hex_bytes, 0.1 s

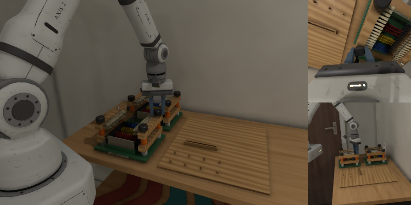R 4 361 796, 0 100 0, -100 0 -5, 30. Camera 491, -1 38 93, 100 2 0

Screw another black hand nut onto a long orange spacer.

8008008008097F7A30A22
